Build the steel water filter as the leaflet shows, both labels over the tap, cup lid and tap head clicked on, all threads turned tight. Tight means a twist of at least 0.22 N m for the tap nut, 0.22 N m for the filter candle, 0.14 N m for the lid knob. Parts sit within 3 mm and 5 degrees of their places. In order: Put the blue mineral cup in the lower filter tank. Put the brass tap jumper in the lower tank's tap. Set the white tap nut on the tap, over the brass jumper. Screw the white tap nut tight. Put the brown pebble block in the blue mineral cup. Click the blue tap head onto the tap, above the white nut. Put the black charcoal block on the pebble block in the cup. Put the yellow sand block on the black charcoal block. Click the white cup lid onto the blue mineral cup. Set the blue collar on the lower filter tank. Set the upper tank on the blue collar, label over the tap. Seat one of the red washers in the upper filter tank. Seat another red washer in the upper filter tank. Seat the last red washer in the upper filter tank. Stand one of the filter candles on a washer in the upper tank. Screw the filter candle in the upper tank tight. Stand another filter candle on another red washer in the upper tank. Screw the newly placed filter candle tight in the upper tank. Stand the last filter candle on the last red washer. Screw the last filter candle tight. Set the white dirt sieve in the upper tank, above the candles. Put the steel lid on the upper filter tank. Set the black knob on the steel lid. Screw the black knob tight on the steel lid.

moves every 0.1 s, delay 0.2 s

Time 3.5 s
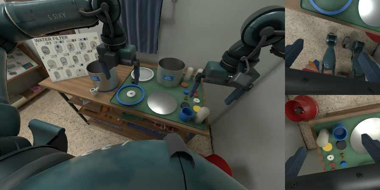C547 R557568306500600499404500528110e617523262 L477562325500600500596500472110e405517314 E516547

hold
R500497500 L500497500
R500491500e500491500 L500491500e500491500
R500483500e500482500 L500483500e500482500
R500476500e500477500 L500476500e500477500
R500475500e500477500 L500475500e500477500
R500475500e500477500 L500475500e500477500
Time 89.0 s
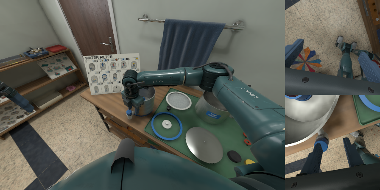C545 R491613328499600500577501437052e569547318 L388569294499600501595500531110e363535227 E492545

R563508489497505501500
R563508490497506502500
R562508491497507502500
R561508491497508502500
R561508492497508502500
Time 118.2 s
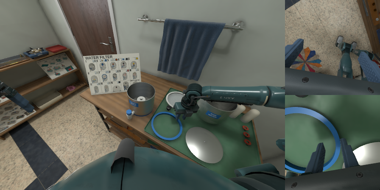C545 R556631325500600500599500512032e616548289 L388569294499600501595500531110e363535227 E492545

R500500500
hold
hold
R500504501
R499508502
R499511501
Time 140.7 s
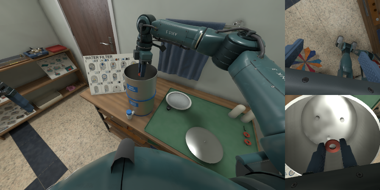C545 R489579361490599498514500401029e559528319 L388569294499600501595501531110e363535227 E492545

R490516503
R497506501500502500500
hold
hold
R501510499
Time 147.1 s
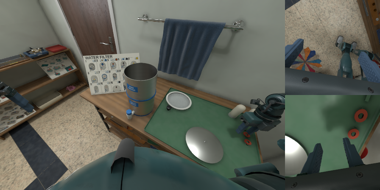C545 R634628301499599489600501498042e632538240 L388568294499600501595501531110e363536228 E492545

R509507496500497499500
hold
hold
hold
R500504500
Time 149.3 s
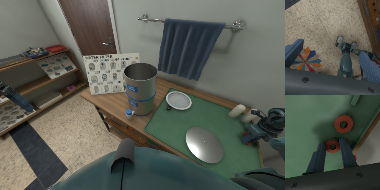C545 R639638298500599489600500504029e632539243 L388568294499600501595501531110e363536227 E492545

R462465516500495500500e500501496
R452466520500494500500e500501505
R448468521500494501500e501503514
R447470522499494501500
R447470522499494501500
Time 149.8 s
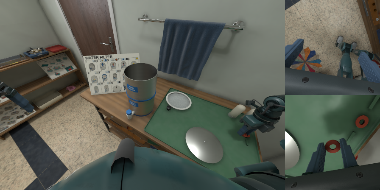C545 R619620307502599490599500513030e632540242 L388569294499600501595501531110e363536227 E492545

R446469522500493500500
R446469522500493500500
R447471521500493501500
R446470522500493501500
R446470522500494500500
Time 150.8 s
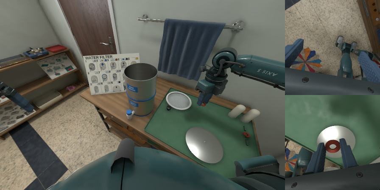C545 R565589328504599490593500536029e618536286 L388568294499600501595501531110e363536227 E492545

R446470522500493500500
R446470522500493501500
R447470521500493501500
R446470521500493501500e449474526
R445474522501494500500e444471522
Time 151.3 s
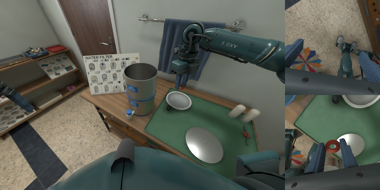C545 R537572339505599490588500547029e595529307 L388569294499600501595501531110e363536227 E492545

R445480523501495500500e442478518
R450496520501496500500
R458513517501499500500
R468535511501504500500
R479549506501507501500
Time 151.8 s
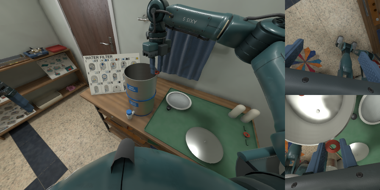C545 R509564350506599491583500555029e567521317 L388569294499600501595501531110e363536228 E492545

R488549502500507501500
R494535501500506501500
R498519500
R500507500
hold
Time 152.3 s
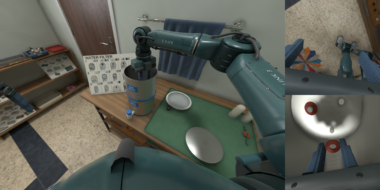C545 R500584352505599490589500546029e562530319 L388568294499600501595501531110e363536227 E492545

hold
R500510500
R500519501
R500525501
R500524501
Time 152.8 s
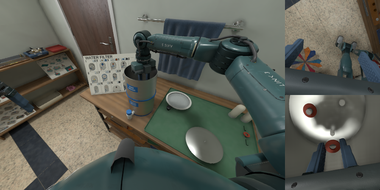C545 R500587352505599490589500546029e562532319 L388568294499600501595501531110e363536228 E492545

R500517500
R500508500
R500503500
hold
hold
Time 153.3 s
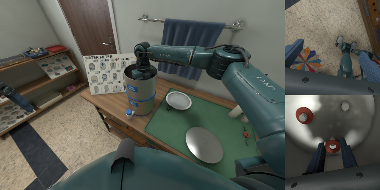C545 R500596353505599490589501546029e562536319 L388568294499600501595501531110e363536227 E492545

hold
R500500500
R500501501
R500503501
R500505500500500499500
R500505500
R500505500
R500505500
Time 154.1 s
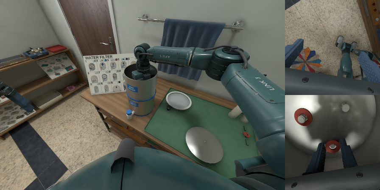C545 R500598353505599490589500546029e562537320 L388568294499600501595501531110e363536227 E492545

R500505500
R500505500
R500504500
hold
R500501500
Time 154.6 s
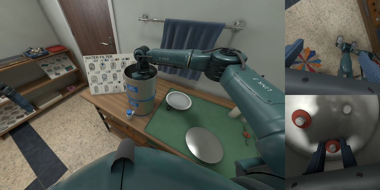C545 R500600353505599490589500546029e561538320 L388568294499600501595501531110e363536227 E492545

hold
hold
R500501500500500500510
R500501500500500500509
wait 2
R500494499
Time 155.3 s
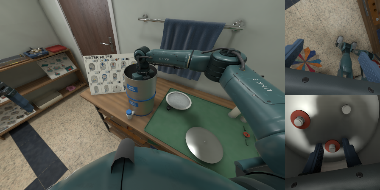C545 R500600353505599490589500546038e562538320 L388568294499600501595501531110e363536228 E492545

R500481499
R501463500500498500500
R502447501500493500500
R506438501500485500500
R511437500500475500500
R521447497500472500510
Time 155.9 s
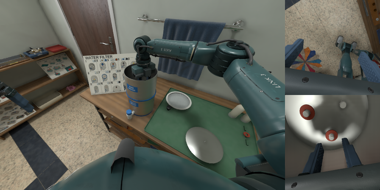C545 R501583353506599491585500552038e562528319 L388568294499600501595501531110e363536227 E492545

R530463493500475500500e526480491
R541484488500480500500e539484488
R550503484500484499500e550494484
R556517482499486499500e554506482
R556525482499487500500e554514479
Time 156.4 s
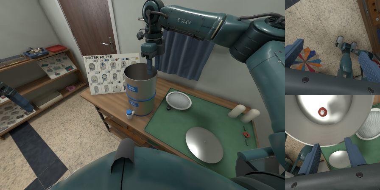C545 R516563350509599495555499584048e579519313 L388569294499600501595500531110e363536227 E492545

R555528482499488500500
R555529482500488500500
R555530482500489499500
R555529482500489499500
R554529483500489499500
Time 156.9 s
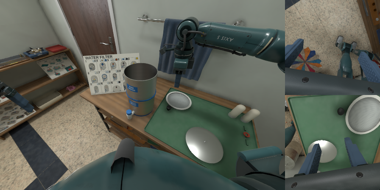C545 R549578339510599497532500595048e606528299 L388569294499600501595500531110e363536227 E492545

R554529483500489500500
R555530482499488500500
R555528482499488499500
R555528482500488499500
R555529481500489499500
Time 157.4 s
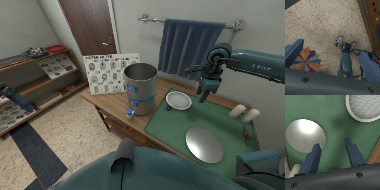C545 R575592331510599499513500599048e624537276 L388568294499600501595500531110e363536227 E492545

R555529481500489500500
R554529482500488500500
R555529482500488499500
R555529482500488499500
R555529482500488499500
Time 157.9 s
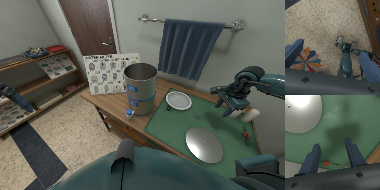C545 R604608321510600501492500600048e631541252 L388569294499600501595500531110e363536227 E492545

R554528482500489500500e500502476
R554529482500489500500e500503480 Le499502501
R554530482500488499500e499502487
R546527485500489499500e499501494
R534523488500492499500
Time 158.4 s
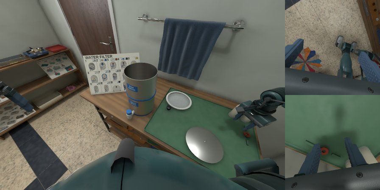C545 R633623312509600503471500596048e632541240 L388568294499600501595501531110e363536228 E492545

R520515493500496500500
hold
hold
hold
R500500500
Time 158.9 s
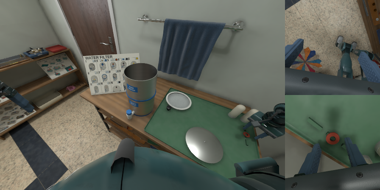C545 R646632308509599504462500592048e632541240 L388569294499600501595501531110e363536227 E492545

hold
R500504500
R499508500
R499511501
R500512501
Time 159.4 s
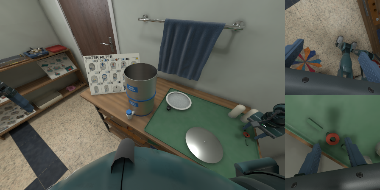C545 R646634308509599504462500593048e632541241 L388569294499600501595501531110e363536228 E492545

R500511500
R500510500500500500460
R500506501500500500460
R500502500500500500460
R500500499500500500466
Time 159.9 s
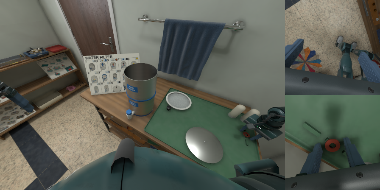C545 R645639308509599504462500592035e632542244 L388569294499600501595501531110e363536228 E492545

hold
hold
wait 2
R496489502
R491477504500499500500
R476467510500498500500
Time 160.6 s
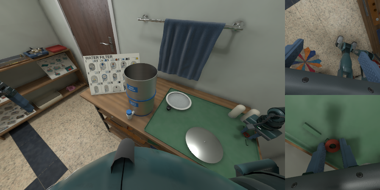C545 R645638308509599504462500592029e632541243 L388569294499600501595501531110e363536227 E492545

R460464517500497500500
R450465521500497500500
R447467523500496500500
R446469523500496500500
R445469523500496501500
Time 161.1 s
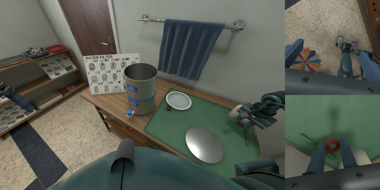C545 R622618317510599505456500590029e632541243 L388569294499600501595501531110e363536228 E492545

R445469523500496501500
R446469523499496500500
R446469523499497500500
R446470523500497501500
R445469522500496501500e485490546 Le501500500
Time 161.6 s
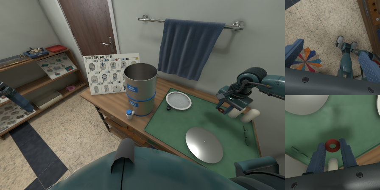C545 R593601329510599505450501587029e629540261 L388569294499600501595501531110e363536227 E492545

R446469522500496500500e480486547
R446468523500496500500e476485547
R446469523500496501500e471484546
R445469523500496501500
R445469522500496500500
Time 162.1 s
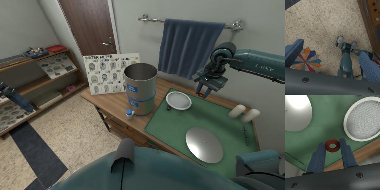C545 R567586340509599505445500583029e618533286 L388569294499600501595501531110e363536228 E492545

R446469522500496500500
R446470522500496501500
R445470522501496501500
R445471522501496500500
R444476522500495500500
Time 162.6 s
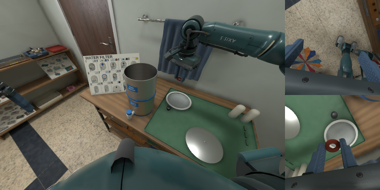C545 R538570352508599506439500579029e595524306 L388569294499600501595501531110e363536228 E492545

R442483523500493500500
R446498523501492500500
R452514522501490501500
R464536521501486500500
R476550520501484500500
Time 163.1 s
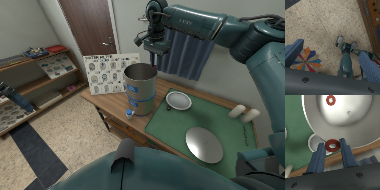C545 R509565363508600506429501570029e566521317 L388569294499600501595501531110e363536228 E492545

R486548516501486500500
R493536511501490500500
R497520505501494500500
R500507502
hold
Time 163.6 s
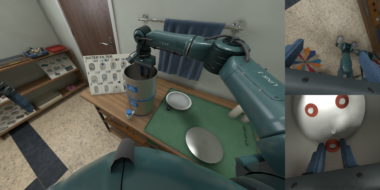C545 R501584370506599508416501554029e557531319 L388569294499600501595501531110e363536228 E492545

hold
R499510500
R498520500
R499526500e499509501
R500525500
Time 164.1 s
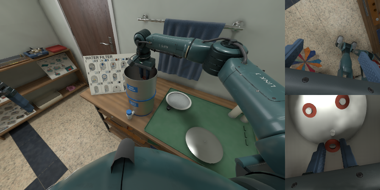C545 R500590370506599509416501554029e557533320 L388569294499600501595501531110e363536228 E492545

R500517500
R500509500
R500503500
hold
hold
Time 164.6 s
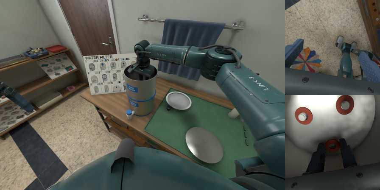C545 R500596370506599509416500554029e557536320 L388569294499600501595501531110e363536228 E492545

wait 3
R500501500
R500503500
R500505500
R500505500
R499505500
R499505500
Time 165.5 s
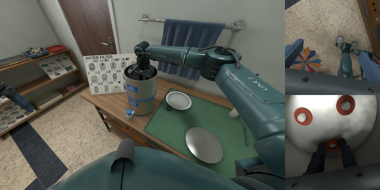C545 R500598370506599509416500554029e557537320 L388569294499600501595501531110e363536228 E492545

R500505500
R500505500
R500504500
hold
hold
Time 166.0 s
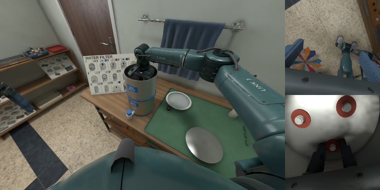C545 R500600370506599509416500554029e557538320 L388569294499600501595501531110e363536228 E492545

R500501500500500500510
R500501500500500500509
hold
hold
R501493499
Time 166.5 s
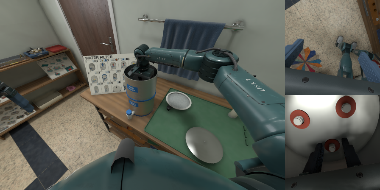C545 R500600370506599509416500554038e557538320 L388569294499600501595501531110e363536228 E492545

R501480499
R501462499500503501500
R502447498500509501500
R506439495500518500500
R511438491499529500500
